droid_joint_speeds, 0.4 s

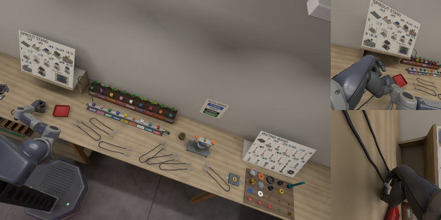R joints -42 47 -51 43 -16 -69 36, 477 202 1, 38 -44 -81, 76 64 1, 3, tips 17 33 106, 18 59 108, 7 43 74, -10 40 66, -22 39 60. L joints 92 26 -41 110 85 -97 18, 385 311 254, 15 -83 -53, -98 -18 0, 12, tips 18 -27 107, 17 -66 108, 7 -44 74, -10 -41 66, -22 -39 60. Torso joints 567. Base. Camera -73 -760 1471, 53 4 -85, 30 -94 15

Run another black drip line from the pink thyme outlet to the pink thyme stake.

[0.08, 0.06, 0.05, 0.26, 0.05, -0.21, -0.21, 1.00, 0.003, 0.025, -0.011, 0.005, -0.021, -0.011, 0.000, 0.000, -0.010, 0.000, 0.001, -0.012, 0.004, 0.001, -0.011, 0.00, 0.00, 0.00, 0.00, 0.00, 0.00, 0.00, 0.87, 0.000, 0.000, 0.000, 0.000, 0.000, 0.000, 0.000, 0.000, 0.000, 0.000, 0.000, 0.000, 0.000, 0.000, 0.000, 0.000, 0.000, 0.000, 0.000]
